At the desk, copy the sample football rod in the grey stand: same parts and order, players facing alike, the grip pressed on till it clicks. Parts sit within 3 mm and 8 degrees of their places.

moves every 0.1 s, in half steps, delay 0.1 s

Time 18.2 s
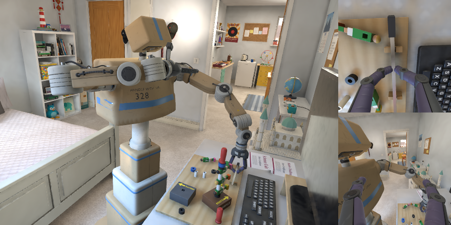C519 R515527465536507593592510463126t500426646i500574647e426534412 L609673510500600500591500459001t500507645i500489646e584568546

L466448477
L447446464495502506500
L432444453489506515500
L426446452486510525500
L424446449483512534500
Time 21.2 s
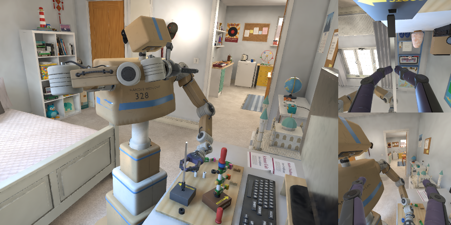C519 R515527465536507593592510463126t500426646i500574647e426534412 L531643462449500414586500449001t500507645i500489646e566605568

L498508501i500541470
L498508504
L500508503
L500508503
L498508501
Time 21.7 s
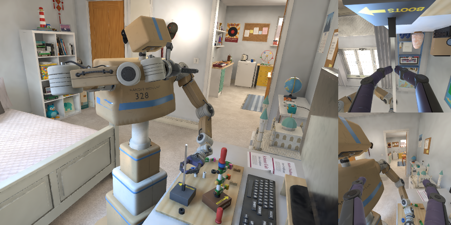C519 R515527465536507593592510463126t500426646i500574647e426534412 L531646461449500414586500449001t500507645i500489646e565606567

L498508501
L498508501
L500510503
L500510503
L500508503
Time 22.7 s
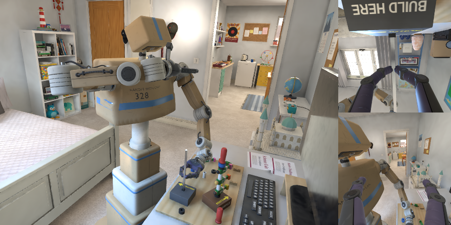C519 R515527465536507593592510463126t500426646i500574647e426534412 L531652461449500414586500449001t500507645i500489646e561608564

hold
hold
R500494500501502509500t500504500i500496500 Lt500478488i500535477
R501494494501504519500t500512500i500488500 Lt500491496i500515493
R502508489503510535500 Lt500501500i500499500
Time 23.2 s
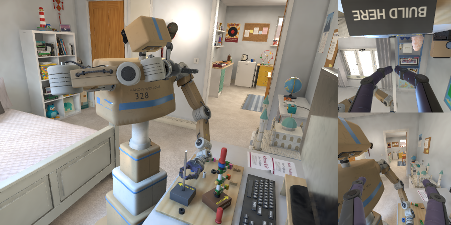C519 R515527465537507593592512463126t500426646i500573647e426534412 L531653461449500414586500449001t500507645i500489646e560608563

R503528488505514548500t500510499i500490499 L503498508t500503500i500497500
R502542489506516553500t500507500i500490500 L511492522t500504500i500496500
R502548486507520554500t500506500i500489500 L522486541t500508500i500494500
R503552488507522554500t500505500i500488500 L532478558t500508500
R502556489509522553500t500506500i500489500 L537472569i500498500
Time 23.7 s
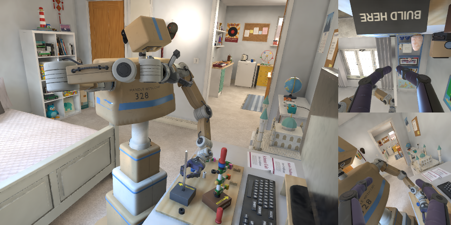C519 R516536461543519588573550454096t500442646i500555647e423532412 L533652465449501414586500449011t500513646i500485646e563607568

R502558489507524551500t500507500i500489500 L538458576
R502560486509526550500t500508500i500488500 L535444583
R502560486509526550500t500508500i500488500 L532432583
R502562486511528549500t500508500i500488500 L530426582
R502564486511530549500t500508500i500495500 L527422582
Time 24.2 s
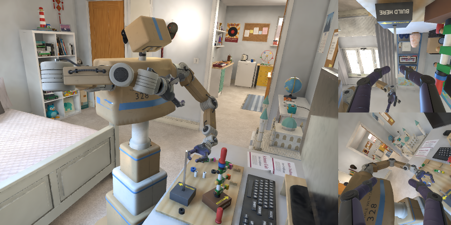C519 R517553456549533580529581449068t500453646i500538647e420532412 L543640486449502414586501449019t500518645i500482646e575598590

R501566487512532548500t500508500i500495500 L524422581
R502566486513534545500t500511500i500496500 L523424580
R502566486513534545500t500501500i500498500 L519434575
R501566487513534542500t500508498i500485496 L510464555
R502568486513538542500t500505500i500499500 L502496533
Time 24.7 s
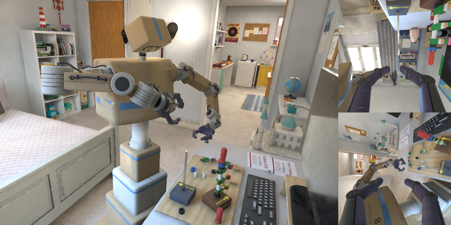C519 R518572452554547570476588459047t500466646i500530647e420535412 L550621507449502414586501449019t500518645i500482646e581579612

R503568483514538539500t500505500 L498506514
R501568484515538538500t500502501
R501572487515542538500
R502570489514542537500e514516499
R502570486515544534500e510516497
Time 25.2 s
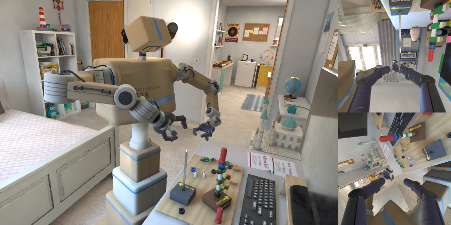C519 R519592447557559558435575489041t500471646i500528647e422541411 L551621511449501414586500449019t500518645i500482646e580577614

R502570486516546533500 Le505498494
R501572487518546532500
R502572486517546530500
R502576486515548528500
R503576488514550527500
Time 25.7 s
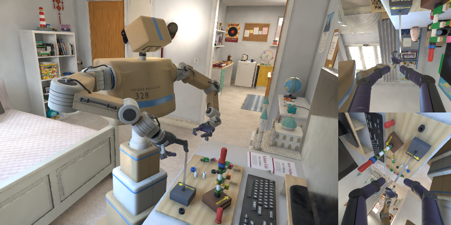C519 R521613443558569544419550531041t500471646i500528647e425547411 L551621511449500414586500449019t500518645i500482646e581577613

R503576488515550524500
R503576488516550523500
R503580488517552520500
R502582489517554520500
R502582489516554518500
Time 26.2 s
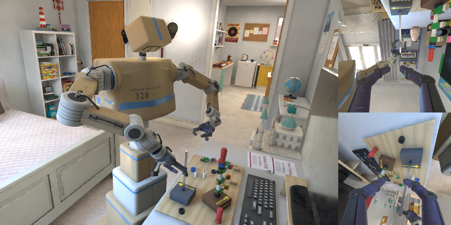C519 R522635439558576528435524572041t500471646i500528647e430559412 L551621511449500414586500449019t500518645i500482646e581577613

R505584489514554517500
R506582491515552514500
R504582492513550511500
R502572496510538507500e524544522
R503556498506526505500
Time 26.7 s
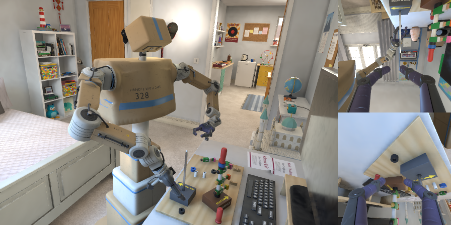C519 R524658436556582511475503597041t500471646i500528647e436573417 L551621511449501414586501449019t500518645i500482646e581577613

R502530499501514502500
hold
hold
hold
hold
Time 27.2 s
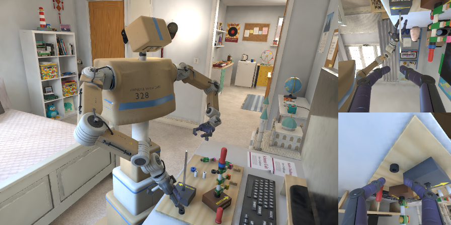C519 R525666435555583507487500599041t500471646i500528647e439578420 L551621511449500414586500449019t500518645i500482646e581577613

hold
hold
R496494501 L496498498
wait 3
R503512500
R504528499502500499500
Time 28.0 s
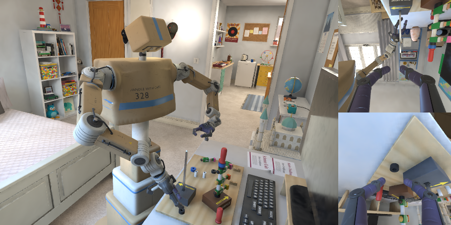C519 R524666435555583507487500599041t500471646i500528647e439578419 L551621511449500414586501449019t500518645i500482646e581577613

R504536499
R503538500
R503530500
R501520502
R498510501
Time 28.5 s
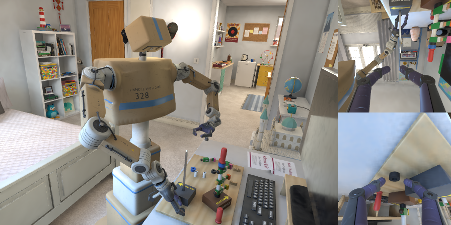C519 R526675435556583508487500599041t500471646i500528647e442583423 L551621511449500414586500449019t500518645i500482646e581577613

hold
hold
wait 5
Rt500505500i500495500
hold
Rt500505500i500494500
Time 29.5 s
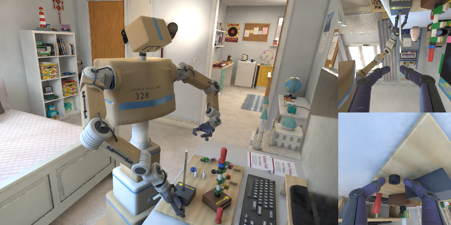C519 R526677435556583507487500599040t500472646i500528647e442584424 L551621511449500414586500449019t500518645i500482646e581577613

Rt500505500i500494500
Rt500505500i500494500
Rt500505500i500494500
Rt500505500i500494500
Rt500501500i500497500
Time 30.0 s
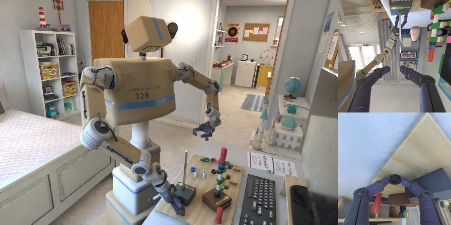C519 R526677435556583507487500599025t500480646i500521647e442584424 L551621511449500414586500449019t500518645i500482646e581577613

Rt500504498i500492497
Rt500508497i500486495
Rt500511496i500482493
Rt500508497i500488496
R497486502t500505498i500493498
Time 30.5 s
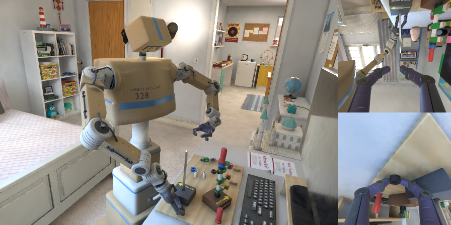C519 R526677435556583507487500599021t500481646i500519646e442584424 L551621511449500414586501449019t500518645i500482646e581577613

R498466501i500494498
R497440500
R498418501
R500404503i500492497
R499398506t500507498i500490497e496440474
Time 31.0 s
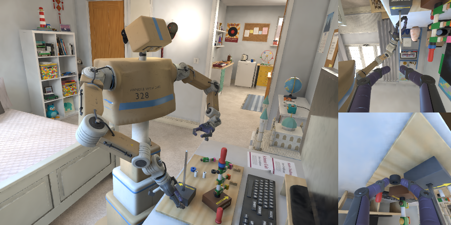C519 R526665435556583507488500599022t500481646i500519647e439578420 L551621511449500414586500449019t500518645i500482646e581577613

R499392508t500508497i500489496
R500392510t500509497i500487496
R501394512t500510496i500486495
R500394517t500511496i500484494
R501394522501500502500
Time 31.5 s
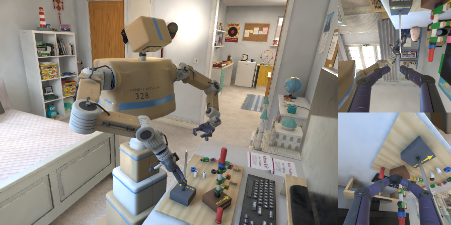C519 R527638437556582507488500599021t500482646i500519646e437563414 L551621511449500414586500449019t500518645i500482646e581577613

R500398524e518434497
R503398532e522430499
R503400542
R504424556
R506458570
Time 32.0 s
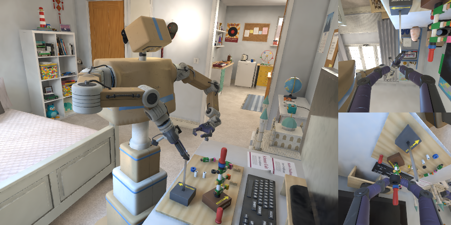C519 R527611445556583507488500599020t500482646i500519646e441546414 L551621511449500414586501449019t500518645i500482646e581577613

R506494567
R503514549t500507498i500490497
R499518530t500504499i500494499
hold
Rt500505498
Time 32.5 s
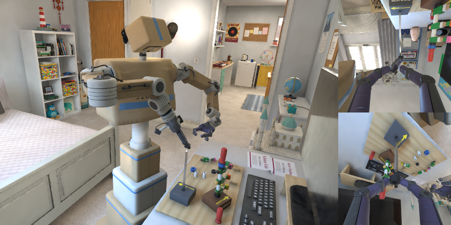C519 R529609459555583507488500599021t500481646i500519646e452544418 L551621511449500414586501449019t500518645i500482646e581577613

R496498501i500493498
hold
R497504500
R497512500
R496516498
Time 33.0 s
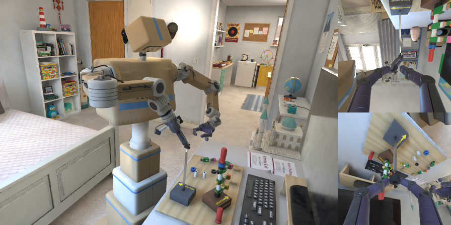C519 R529610460555583507488500599022t500481646i500520647e452544418 L551621511449500414586500449019t500518645i500482646e581577613

R496516498
R497520500
R498524501
R498534501
R496550501
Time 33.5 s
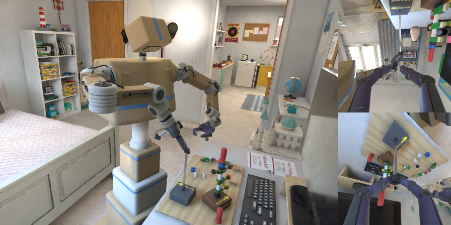C519 R529616460555583507488499599022t500481646i500520647e452549417 L551621511449500414586500449019t500518645i500482646e581577613

R496566501
R497576500i500492497e492554503
R497584500t500506498i500490497e493556507
R496588501t500508498i500489496
R496590501t500509497i500487496
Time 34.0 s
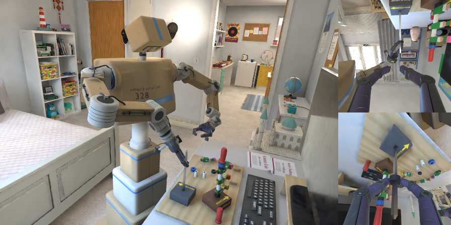C519 R529634459555583507488499599021t500481646i500519647e451562418 L551621511449500414586500449019t500518645i500482646e581577613

R496590501t500510497i500486495
R497586500t500511496i500484494
R497578500
R497568502
R497550502
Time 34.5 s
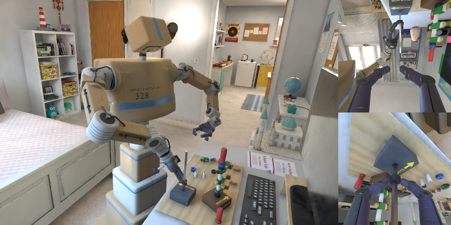C519 R529659459555583507488499599020t500482646i500519646e448578423 L551621511449500414586500449019t500518645i500482646e581577613

R497528500e503512508
R497510500t500509497i500487496
R498500501t500505498i500492498
Rt500504498i500494498
hold
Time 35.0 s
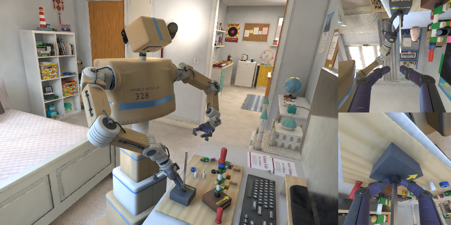C519 R529666460555583507488500599021t500482646i500519647e448582425 L551621511449500414586500449019t500518645i500482646e581577613

Rt500503499i500496499 Lt500509501i500490501
Rt500501500i500499500 Lt500521501i500478501
Rt500499500i500501500 Lt500532500i500468500
Rt500497500i500504500 Lt500533500i500463500
Rt500494500i500506500 Lt500525499i500473499
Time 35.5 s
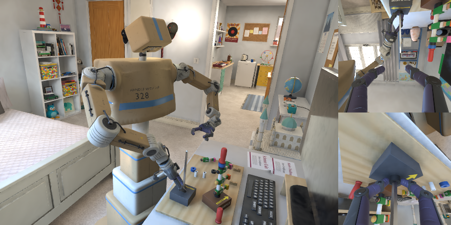C519 R529666460555583507488500599023t500480646i500520647e449582425 L551621511449500414586500449057t500538647i500464647e581577613

Rt500494500i500506500
Ri500503500
Lt500502500
hold
hold
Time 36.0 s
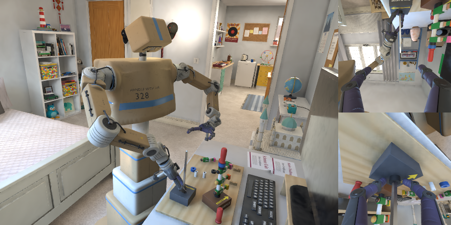C519 R529666460555583507488500599035t500474646i500526647e449582425 L551621511449500414586500449108t500563646i500438647e581577613

hold
hold
L504494495
R497496500 L522490482
R493490500 L542486465502498499500
R484472499 L562486446510494497500
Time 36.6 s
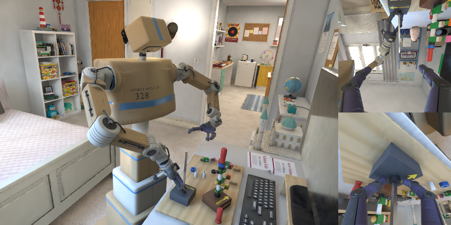C519 R529666460555583507488500599036t500474646i500526647e449582425 L553620510449500414586500449109t500563646i500438647e581578612

R475454496 L575490436515484494500
R467438492 L576504438518470484500
R462426485 L570520443516458478500
R461418466 L555530453513448481500
R460416448 L543538467512442489500
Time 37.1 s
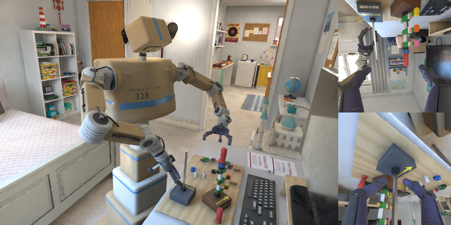C519 R523653458556583507488500599036t500474646i500526647e442575419 L573622493468515407594497467109t500563646i500438646e584578606

R462418434e445430468 L530542476511438502500
R466422426e444428474 L520544483511438512500
R470426421e443440482 L515542489511442519500
R469428416e440448489 L509540491515444524500
R470434413 L504540495518446529500
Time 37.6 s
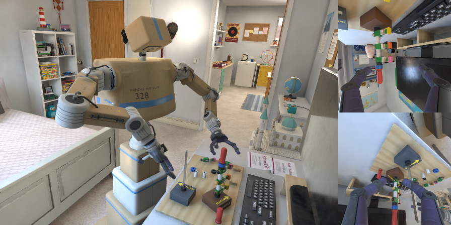C519 R513632440556583507488500599036t500474646i500526647e427558411 L583633486517526405598502518109t500563646i500438646e578590603

R472440409 L502538496521448532500
R475448407 L502536499522450531500e477540450
R480462411 L497536500525452531500
R489496434 L496534501528452532500
R496518461 L497534502529452531500
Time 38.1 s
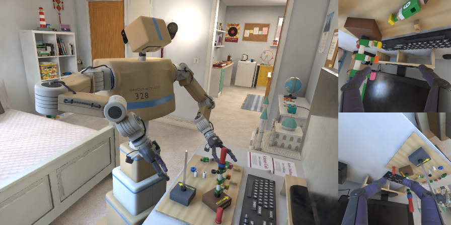C519 R506618415556583508487499599036t500474646i500526647e413548411 L585645486546552428576519562109t500563646i500438646e571602591

R498514484 L495538504531454527500
L492542506533454525500
R500498503 L488546511536454523500
L482550516533458518500
L478548518524466510500
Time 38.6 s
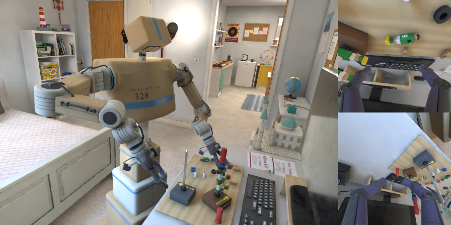C519 R506621410556583508488499599036t500474646i500526647e413550411 L584657488553579469538510592109t500563646i500438646e562609571

L478540518514476502500
L488522514
hold
L498498504501500502500
hold
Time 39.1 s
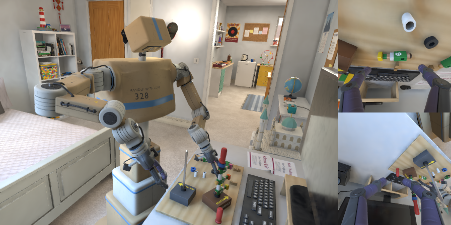C519 R506621410556583507488499599036t500474646i500526647e414550411 L580666491554584489521500598109t500563646i500438646e558609563

hold
hold
hold
R502496506 L502498503
L504498505
hold
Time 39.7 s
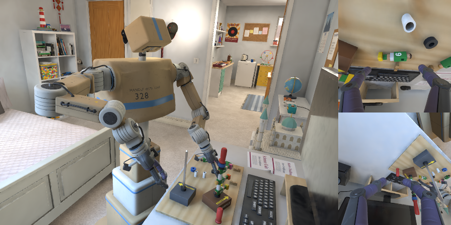C519 R506621410556583507488499599036t500474646i500526647e414550411 L580666491553584489521500598109t500563646i500438646e558609562

R501496504
hold
hold
L502512503
L505526504
L505536504
